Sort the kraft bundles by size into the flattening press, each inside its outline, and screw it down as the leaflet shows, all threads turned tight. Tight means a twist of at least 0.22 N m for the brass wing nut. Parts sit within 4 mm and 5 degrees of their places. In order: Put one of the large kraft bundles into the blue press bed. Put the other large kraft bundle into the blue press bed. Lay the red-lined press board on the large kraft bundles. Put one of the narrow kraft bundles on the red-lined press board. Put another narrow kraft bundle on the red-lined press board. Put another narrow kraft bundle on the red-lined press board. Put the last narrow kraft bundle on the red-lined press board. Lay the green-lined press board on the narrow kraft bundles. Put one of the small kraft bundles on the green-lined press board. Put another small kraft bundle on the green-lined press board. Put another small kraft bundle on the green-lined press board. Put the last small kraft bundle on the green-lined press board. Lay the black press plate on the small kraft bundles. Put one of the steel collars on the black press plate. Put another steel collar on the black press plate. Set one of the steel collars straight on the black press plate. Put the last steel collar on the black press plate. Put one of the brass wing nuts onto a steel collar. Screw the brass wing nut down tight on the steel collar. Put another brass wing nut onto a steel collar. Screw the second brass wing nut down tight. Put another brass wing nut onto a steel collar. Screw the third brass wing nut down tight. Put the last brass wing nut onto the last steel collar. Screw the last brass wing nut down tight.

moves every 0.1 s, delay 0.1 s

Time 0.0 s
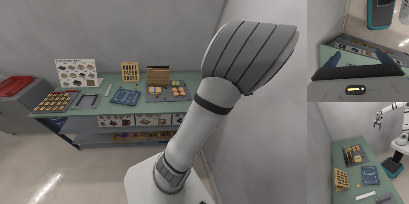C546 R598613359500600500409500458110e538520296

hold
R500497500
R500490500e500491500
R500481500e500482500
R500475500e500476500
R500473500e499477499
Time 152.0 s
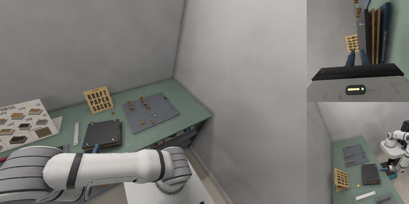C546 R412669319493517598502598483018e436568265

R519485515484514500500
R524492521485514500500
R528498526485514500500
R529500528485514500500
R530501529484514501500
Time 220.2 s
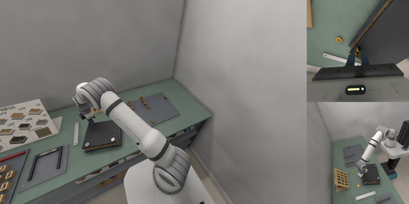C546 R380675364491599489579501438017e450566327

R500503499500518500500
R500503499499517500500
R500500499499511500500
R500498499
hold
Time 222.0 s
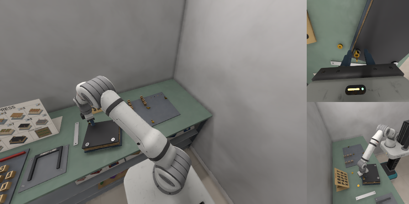C546 R384675365492600494562500422038e452563326

R514501489504495495500
R509500485503496496500
R502500482501495498500
R493500481500495499500
R486501483500495500500
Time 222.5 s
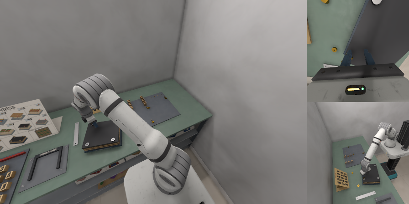C546 R390675360500600500569500427038e452559322

R483500486500495500500
R482500494500495500500
R483500503500495500500
R486501512500495500500
R490500515500495500500
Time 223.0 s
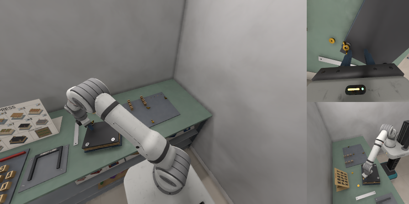C546 R382675356500600500575500433037e449562319

R497500519500495500500
R506500521500495501500
R513500520500495501500
R517500517500495500500
R518500509500495500500
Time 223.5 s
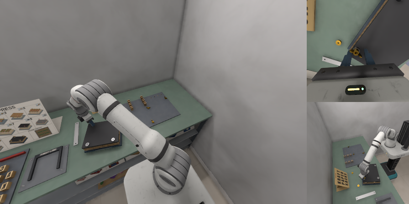C546 R382675364500600500580500440038e449565324

R518500500500495500500
R517500492500495500500
R514500488500495500500
R507500483500495500500
R498500480500495499500
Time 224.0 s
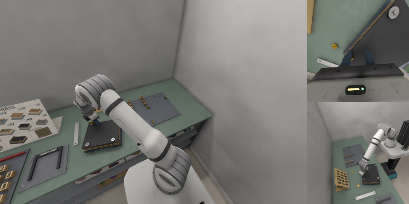C546 R390676364500600500585500447038e453560324

R490500480500495499500
R487500482500495500500
R484499490500495500500
R483500499499495500500
R483500507499495500500
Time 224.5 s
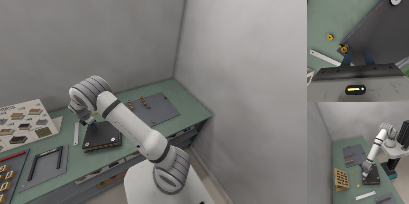C546 R386676356500600501589500455038e450560320

R486501511500494501500
R492500517500495501500
R500500521500495500500
R507500523500495500500
R511500521500495500500
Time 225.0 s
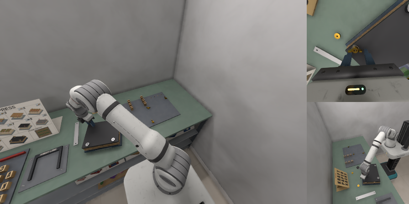C546 R382676362500600500593500463038e448566323

R515500514500495500500
R517500505500495500500
R518500497501495500500
R517500492500495500500
R511500486500495500500
